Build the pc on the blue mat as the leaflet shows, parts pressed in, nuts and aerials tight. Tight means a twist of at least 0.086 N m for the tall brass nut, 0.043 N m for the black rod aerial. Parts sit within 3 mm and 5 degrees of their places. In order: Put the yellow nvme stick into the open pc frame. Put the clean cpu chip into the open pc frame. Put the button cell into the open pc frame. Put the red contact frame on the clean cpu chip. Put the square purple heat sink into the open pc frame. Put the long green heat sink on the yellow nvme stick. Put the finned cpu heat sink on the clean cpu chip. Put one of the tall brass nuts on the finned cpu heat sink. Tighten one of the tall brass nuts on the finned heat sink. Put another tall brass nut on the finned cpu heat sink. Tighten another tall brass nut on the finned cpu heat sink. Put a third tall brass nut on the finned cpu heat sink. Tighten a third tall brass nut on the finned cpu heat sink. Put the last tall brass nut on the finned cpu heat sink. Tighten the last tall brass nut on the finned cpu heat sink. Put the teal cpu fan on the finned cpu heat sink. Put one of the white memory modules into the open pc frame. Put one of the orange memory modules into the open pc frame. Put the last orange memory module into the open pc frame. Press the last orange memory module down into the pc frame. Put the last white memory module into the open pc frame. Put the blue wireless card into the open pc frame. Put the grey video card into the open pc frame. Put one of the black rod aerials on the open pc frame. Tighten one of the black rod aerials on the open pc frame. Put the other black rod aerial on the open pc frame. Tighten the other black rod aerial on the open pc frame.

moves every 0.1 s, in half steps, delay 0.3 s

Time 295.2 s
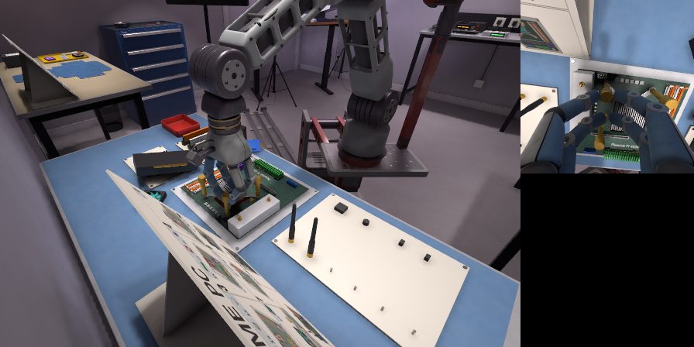C536 R482591357500600501415500553020t518482647i518518647m482511644r482489644e548495415

R484500496499388502500
R484500491499388502500
R488500489500386500500
R490500485500386500500
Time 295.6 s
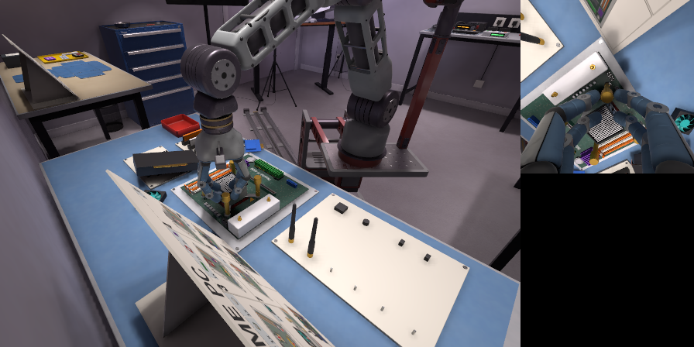C536 R479591358500600501404501473019t518483647i518518647m482517646r482483646e546497414

R493500484500388500500
R497500482500388500500
R501500482500386500500
R504500484499386502500
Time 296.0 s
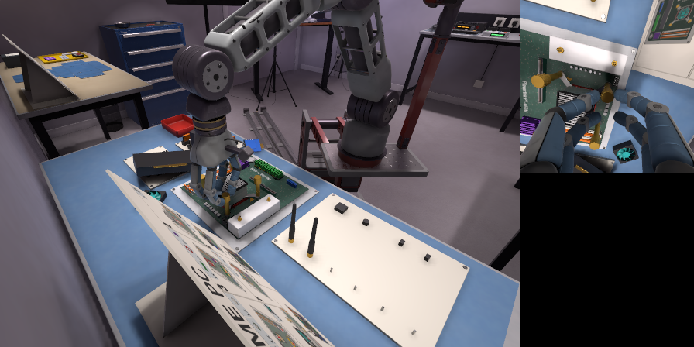C536 R476591356500600500456500410019t518483647i518518647m482517646r482483646e544499413

R506500485499388502500
R511500485500388500500
R514500487500386500500
R517500491500386500500
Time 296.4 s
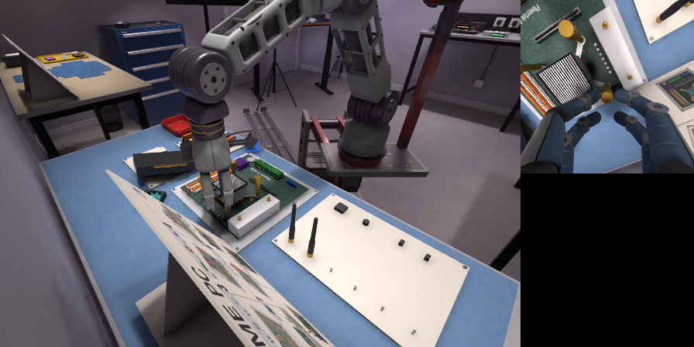C536 R476591352500600500537500407019t518483647i518518647m482517646r482483646e543500411

R516500496500388500500
R516500500500388500500
R517500503500388500500
R516500504500394500500
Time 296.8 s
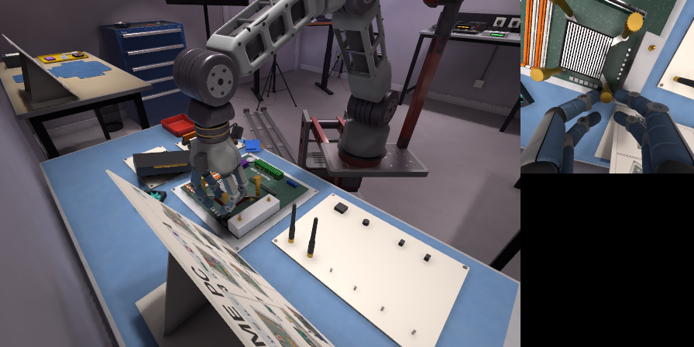C536 R478591349500600500594500465019t518483647i518518647m482517646r482483646e544500409

R510500503500432500500
hold
hold
R500500500500500500500
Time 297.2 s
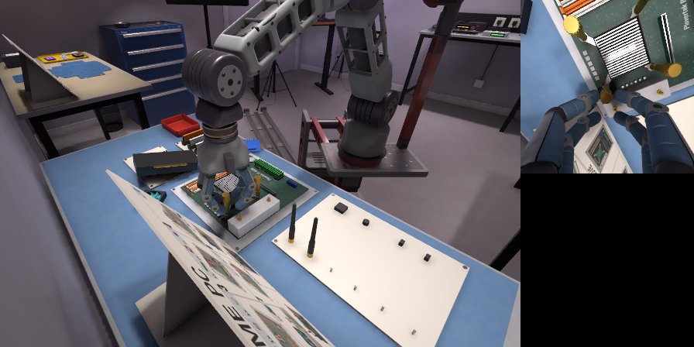C536 R482591350500600501590499544019t518483647i518518647m482517646r482483646e546499410

hold
Rt500503499i500497499m500499500r500501500
Rt500506499i500494499m500496500r500504500
R498498499497502501500t500505500i500494500
Rt500499500i500495500m500496500r500504500
R500500500500502500500t500502499i500496498m500498499r500502499
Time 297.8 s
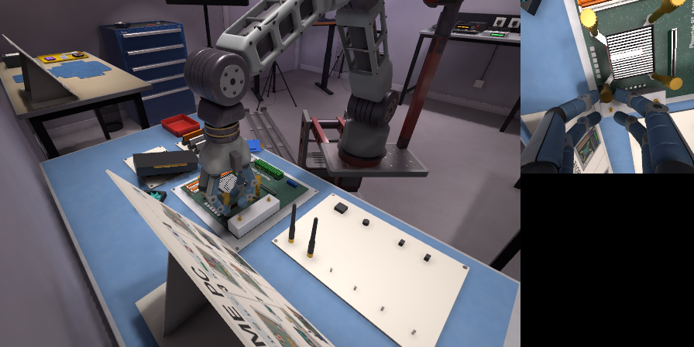C536 R482591350500600501584500554018t518483647i518518647m482517646r482483646e547498410

R500502500500506500500t500508497i500489495m500492497r500508497
R498500499500510500500t500513495i500484493m500486494r500514494
R497500498500520500500t500514494i500482491m500485493r500515493
R495500497500532500500t500514494i500481492m500489495r500511495
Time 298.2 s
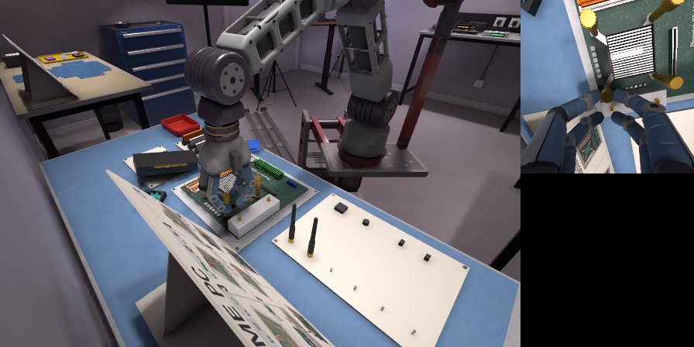C536 R482591350500600500585500553014t518484647i518515647m482513646r482487646e547498411

R490498497500564500500
R486498497500594500500
R484500500501608498500
R484500504499610497500
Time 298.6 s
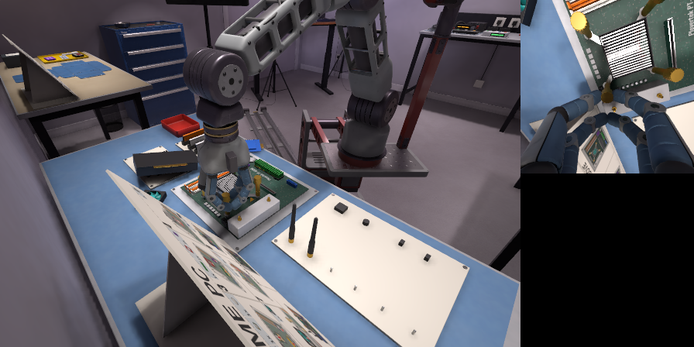C536 R481591349500600500592500540011t518487646i518514646m482506643r482494643e546499410

R484500507498610499500
R486500508500610500500
R487500511501610498500
R490500513501610498500
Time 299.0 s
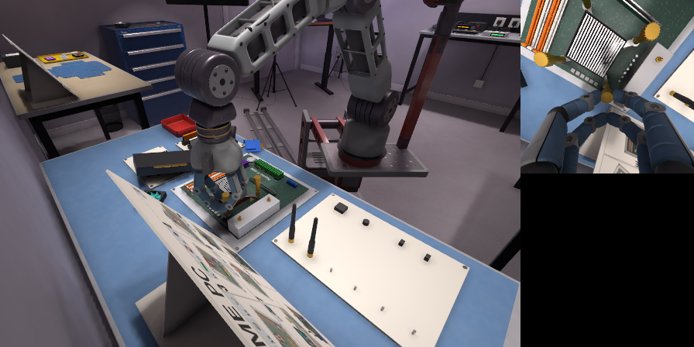C536 R478591349500600500594500467011t518487646i518514646m482506643r482494643e544500410

R494498515500610500500
R497498517500610500500
R499500518498612499500
R504500516499612497500
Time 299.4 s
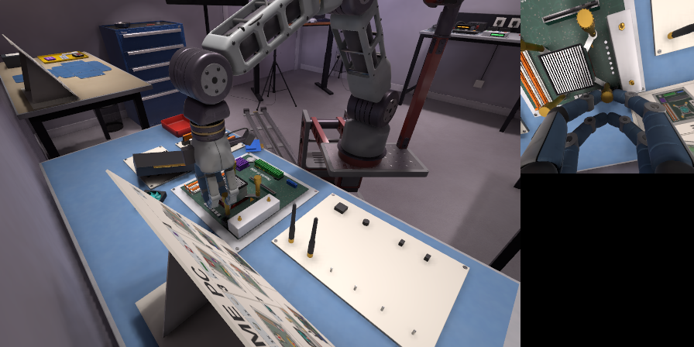C536 R476591352500600500541500409011t518487646i518514646m482506643r482494643e543500411

R507498516501610498500
R509498512501610498500
R512500511500610500500
R514498508500610500500
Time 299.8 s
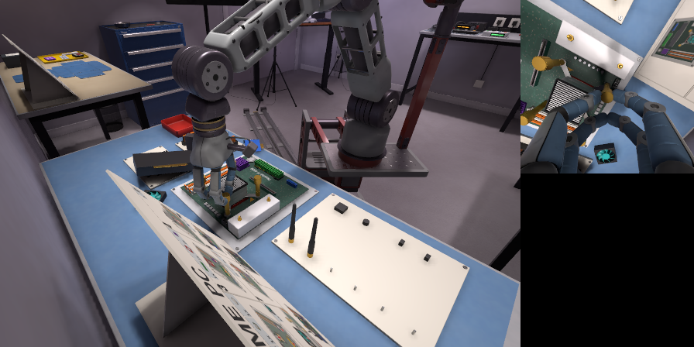C536 R476591355500600499461499408011t518487646i518514646m482506643r482494643e544499413

R516498504500610500500
R517498503499612497500
R517500498499612497500
R516500496500610500500
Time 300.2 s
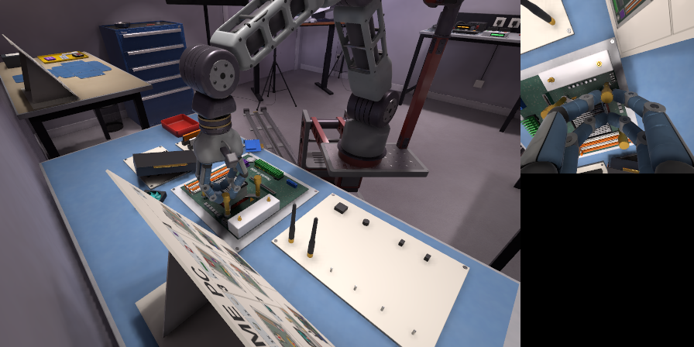C536 R478591358500600500406500465011t518486646i518514646m482506643r482494643e546497415

R514498492500610500500
R513498489498610499500
R510500487498612499500
R506498485501612498500
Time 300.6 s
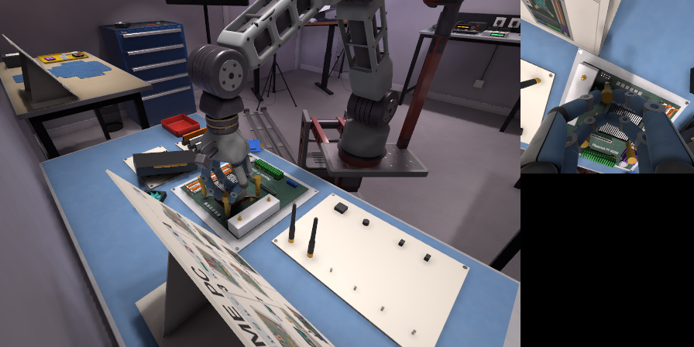C536 R482591357500600500410500544011t518486646i518514647m482506643r482494643e548495415

R504498484501610498500
R500500484500610500500
R498500483500610500500
R495498485498604499500
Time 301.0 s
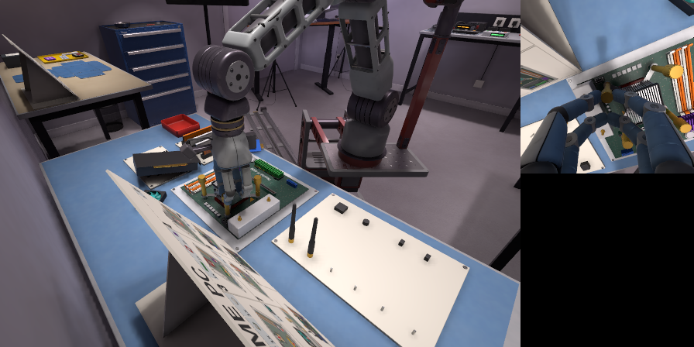C536 R484591355500600500471500596011t518486646i518514647m482506643r482494643e549495414

R496498491498566499500
R498500496500524500500
R500500500
hold
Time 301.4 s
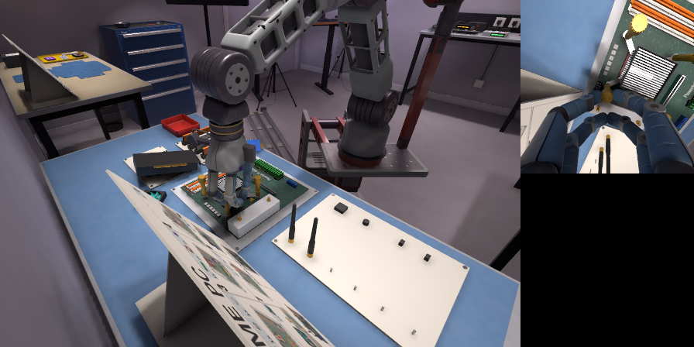C536 R484591351500600500548500587011t518486646i518514647m482506643r482494643e548497412

Rt501510496i499485494m500493497r500507497
R500500500500494500500t500504499i500495498m500498499r500503499
R501500503500482500500t499500500i500501500m500501500r500499500
R504500509500446500500t500499500
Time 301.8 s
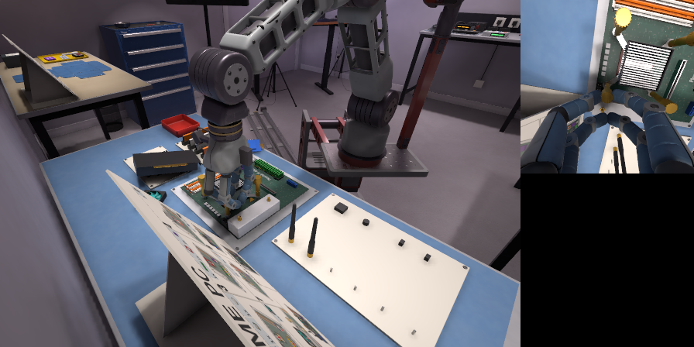C536 R483591351500600500557500582011t518486646i518514647m482506643r482494643e548497412

R505500515500410500500r500499500
R503500515499392502500t500499500i500501500m500501500r500499500
R500500516499388502500t500498499i500503500m500502500r500498500
R496500519502386501500m500502500
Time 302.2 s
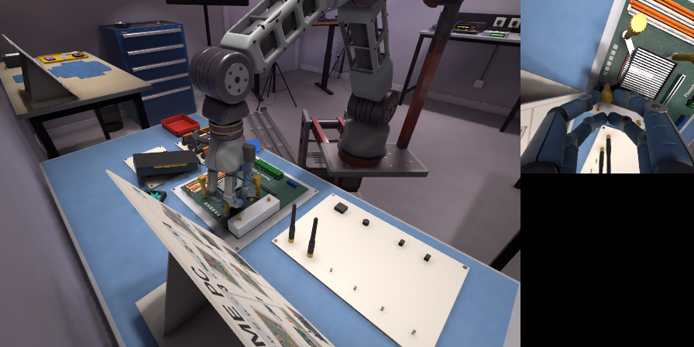C536 R484591352500600500533500595015t518484647i518516647m482507644r482493644e548497412

R493500517502386501500i500501500m500504501r500496501
R489500515499388502500m500506502r500494502
R487500511499388502500m500507502r500494502
R484500507500386500500r500495502
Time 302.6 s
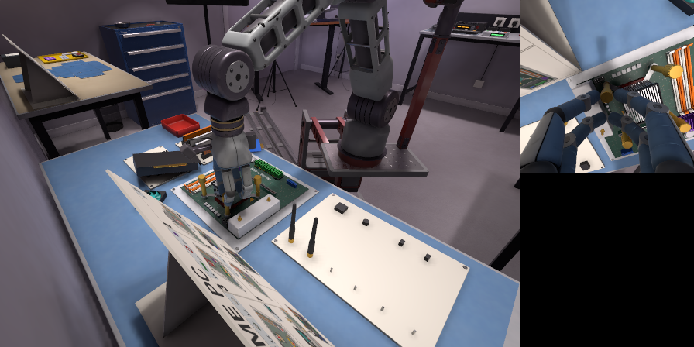C536 R484591356500600500452500588019t518482646i518518647m482509644r482491644e549495414

R484500504500386500500m500504501
R483500502500388500500r500498501
R482500499501388503500
R482500495501388503500
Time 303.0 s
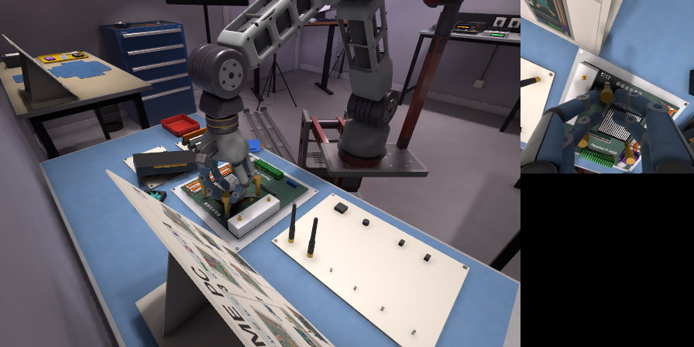C536 R481591358500600500403500523020t518482646i518518647m482516646r482484646e548495415

R485498489499386502500r500499500
R489500487500386500500
R490502485500388500500
R493502484500388500500
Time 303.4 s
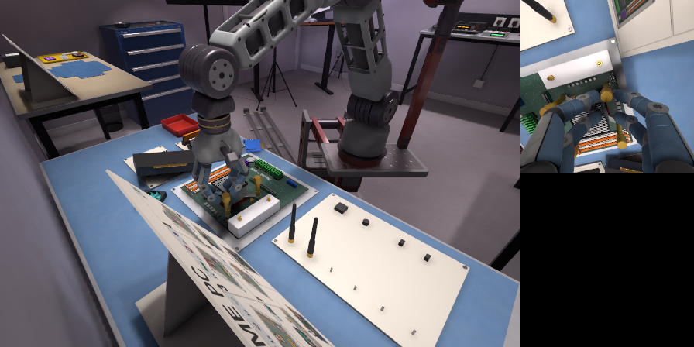C536 R477591357500600500417499444020t518482646i518518647m482517646r482483647e546497414

R497500485499388502500
R500500484499386502500
R503500483501386503500
R507500483501388503500
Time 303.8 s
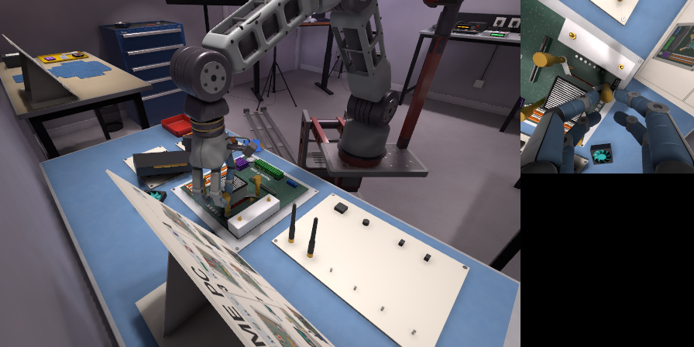C536 R475591354500600500486500401020t518482646i518518647m482517646r482483647e543499412

R511498485499388502500
R513500489500388500500
R516500493500388500500
R517500494499388502500
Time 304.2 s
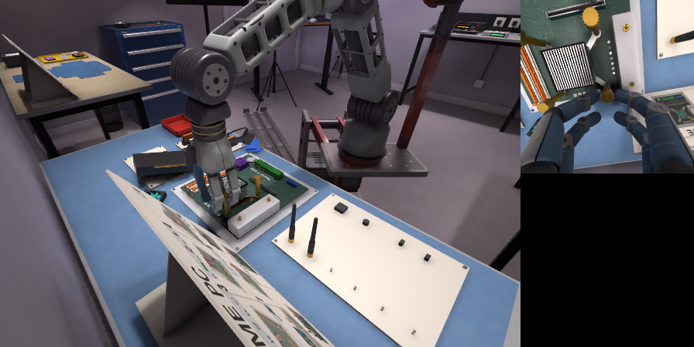C536 R476591351500600500564500423020t518482646i518518647m482517646r482483647e543500410

R517498498499386502500
R517500503501386503500
R516502504502396501500
R510500503500434500500
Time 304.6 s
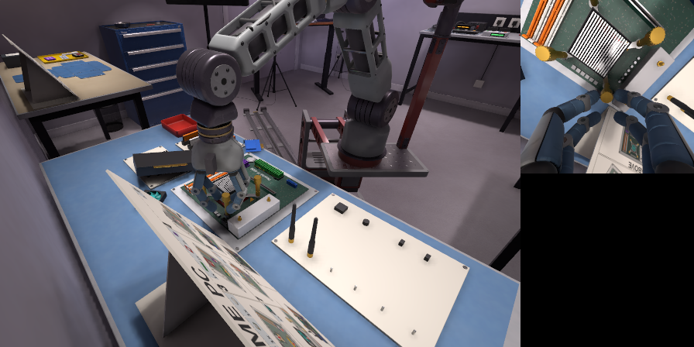C536 R480591349500600499600500495020t518482646i518518647m482517646r482483647e545500410

hold
R500498500500496500500
R500500500
Ri500498500m500499501r500502500
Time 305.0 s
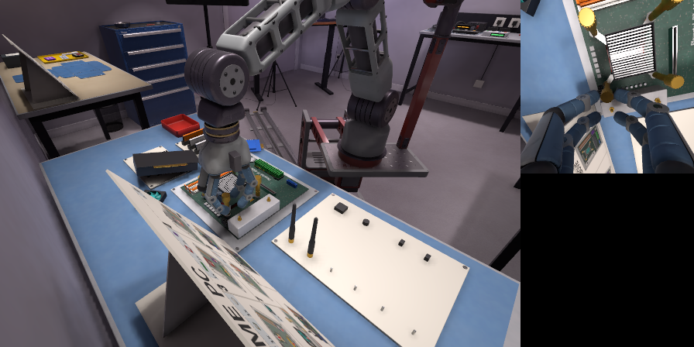C536 R482591350500600499585500553020t518482646i518518647m482517646r482483647e547498411

Rt500504501i500494500m500496501r500505500
R500500500502502501500
Rt500504500i500495500m500495500r500505500
R498500499500504500500i500495498m500496498r500503499
R498500499500506500500t500507497i500488495m500490496r500509496
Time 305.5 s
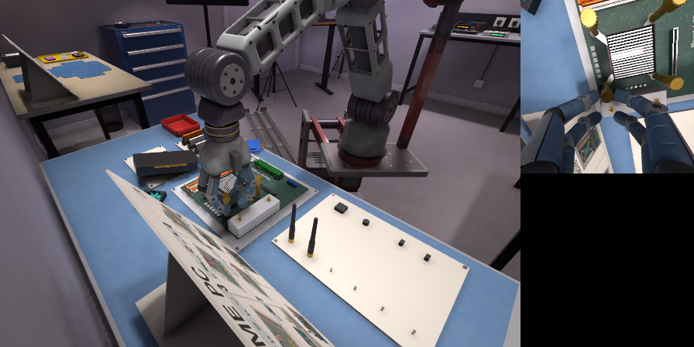C536 R482591350500600500584500554017t518483646i518516647m482516647r482484647e547498411

R498502499500510500500t500512495i500482492m500485493r500514493
R498500499500518500500t500513494i500480491m500486493r500514493
R495500497500534500500t500513495i500479491m500488495r500512495
R490500497500564500500m500489495
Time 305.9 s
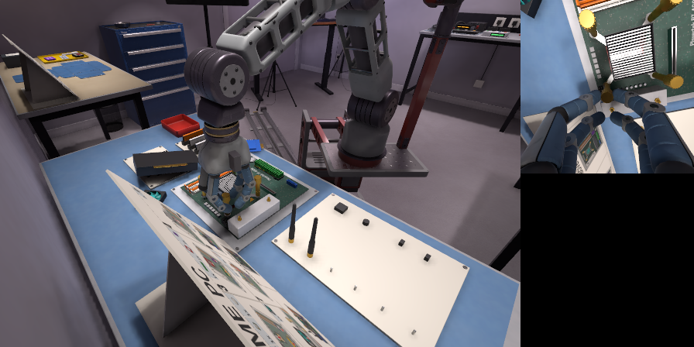C536 R482591350500600500586500551013t518485647i518514647m482510645r482490645e547498410

R486500497498592499500
R482500499498606499500
R483500502500610500500
R483500506500612500500
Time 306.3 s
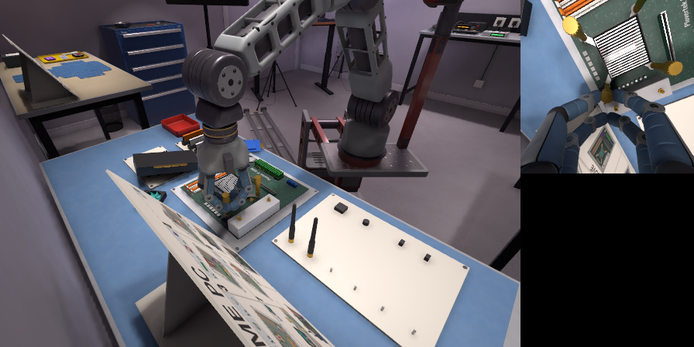C536 R481591349500600501597500525011t518486647i518514647m482506644r482494644e546499410

R485500510500612500500
R487500511500610500500
R490500513500610500500
R493500517498610499500
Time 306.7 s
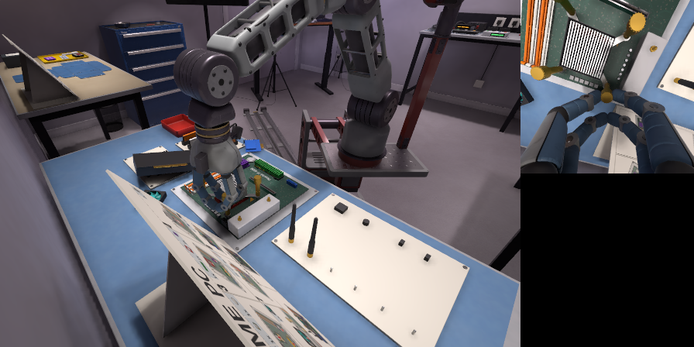C536 R477591350500600500586500448011t518486647i518514647m482506644r482494644e544500410

R497500517498610499500
R499500518501612498500
R503500518501612498500
R507500516500610500500
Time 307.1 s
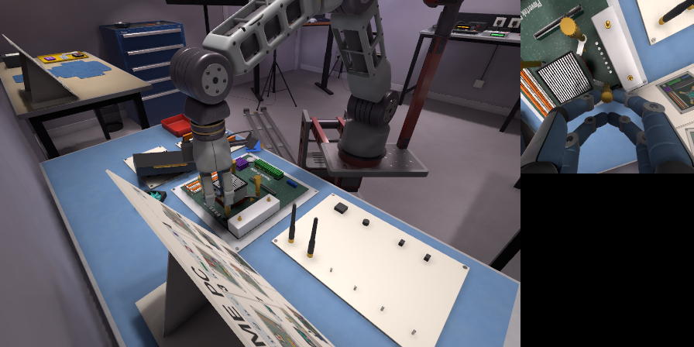C536 R475591352500600500521500402011t518486647i518514647m482506644r482494644e543500411

R510500515500610500500
R512500511500610500500
R514500508500610500500
R516500504500610500500
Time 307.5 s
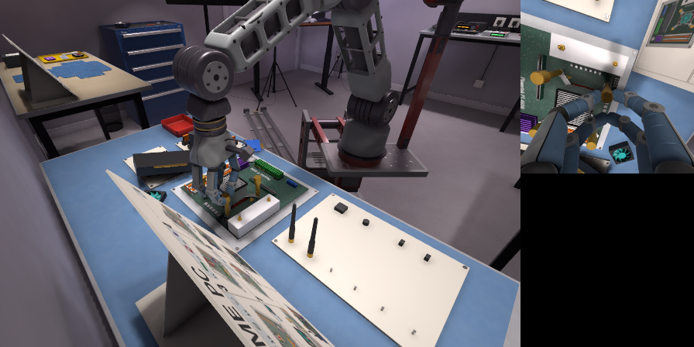C536 R476591356500600500443500418011t518486647i518514647m482506644r482494644e544498413

R517500503500612500500
R517500498500612500500
R516500496498610499500
R514500492498610499500
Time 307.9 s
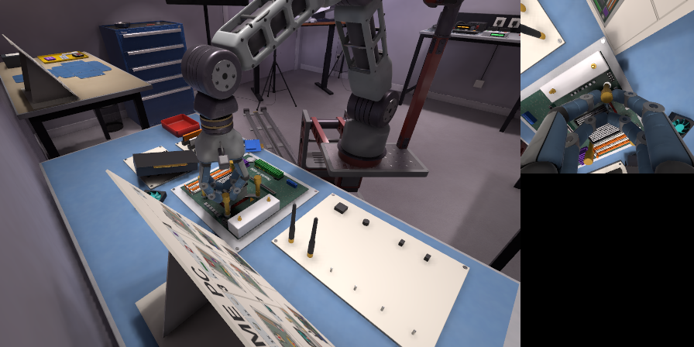C536 R479591358500600500401500486011t518486647i518513647m482506644r482494644e546496415

R513500489501610498500
R510500487501610498500
R509500484500612500500
R504500484500612500500
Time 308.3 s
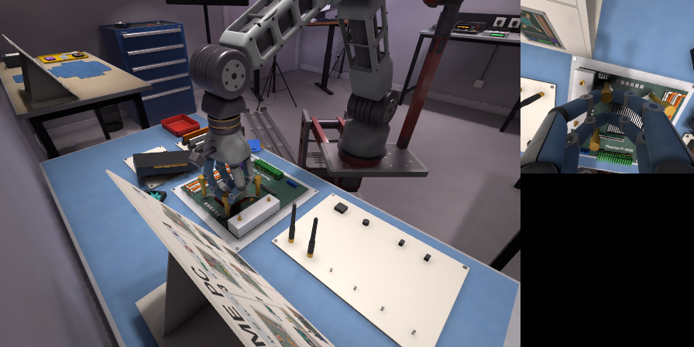C536 R482592357500600500422500562011t518486647i518513647m482506644r482494644e548495415

R501500482500610500500
R498500483500610500500
R495500485500604500500
R496500491498566499500
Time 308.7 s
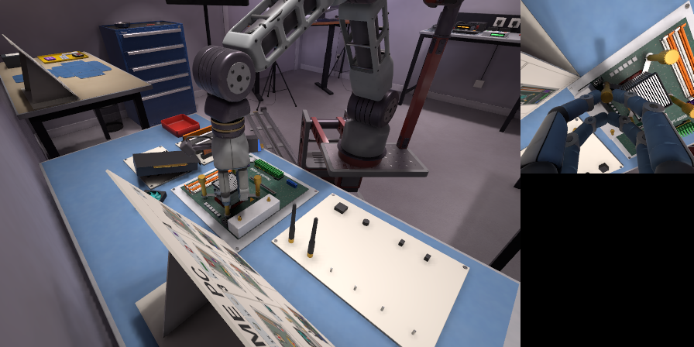C536 R484592354500600500492500600011t518486647i518513647m482506644r482494644e549496413

hold
R498500499500504500500
hold
R500500500
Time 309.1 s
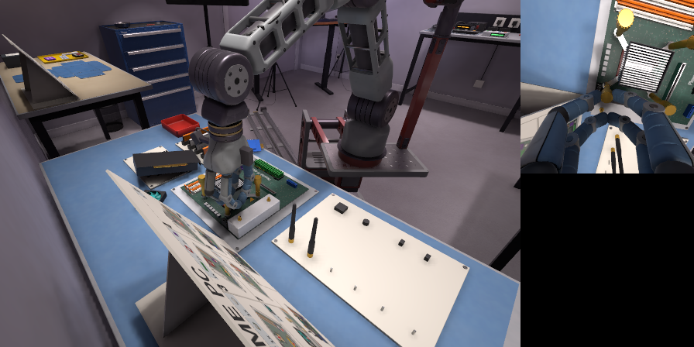C536 R483592351500600500557500582011t518486647i518513647m482506644r482494644e548497412

R500500500500498500500t500510496i500485494m500491496r500508496
R500500500500494500500t500504499i500495498m500497499r500503499
R502500501500482500500t500499500i500501500m500501500r500499500
R505500507500446500500
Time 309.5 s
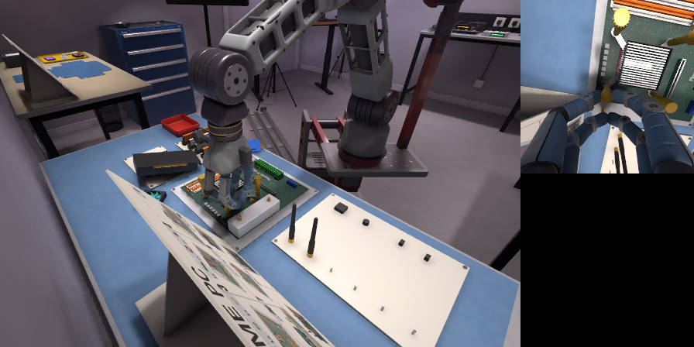C536 R483591351500600500559500581011t518486647i518513647m482506644r482494644e548497411

R505500515500408500500t500499500m500501500r500499500
R502500517500390500500t500499500i500500499
R499500518500388500500t500497500i500503500m500503500r500497500
R497500517499388502500i500504500
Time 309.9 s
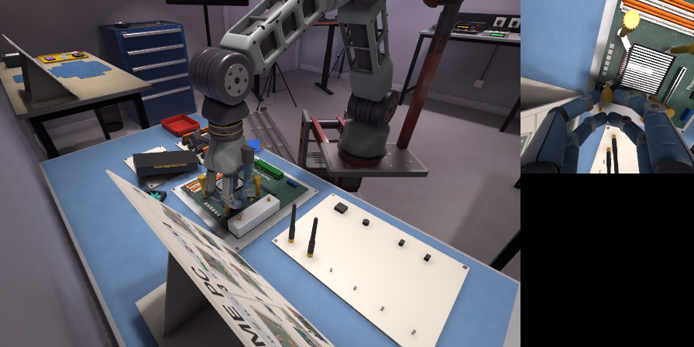C536 R484592351500600500542500591015t518485647i518516647m482507644r482493644e548497412

R493500517499386502500i500503500m500504500r500496500
R489500515500386500500t500500499i500501499m500506501r500494501
R487500511500386500500m500506502r500494502
R484500507500386500500i500499500m500505502r500495502
